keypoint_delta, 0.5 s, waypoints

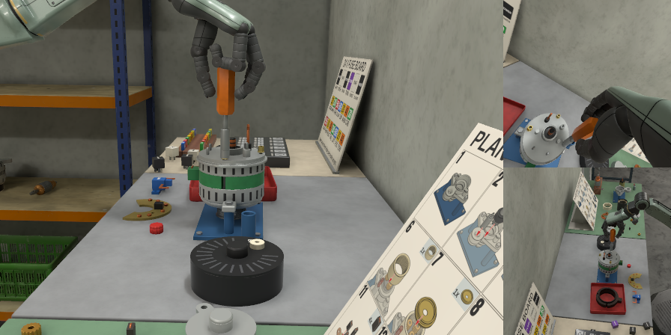R -42 67 802, -1 100 -1, 98 0 -18, 35, tips 19 29 148, 31 83 150, 8 83 150, -13 48 79. Base. Camera 323, 0 25 97, 100 -2 0

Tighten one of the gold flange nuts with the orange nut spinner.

R500500498505500462497500545t500500500i500500500m500500500r500500501 B500500500
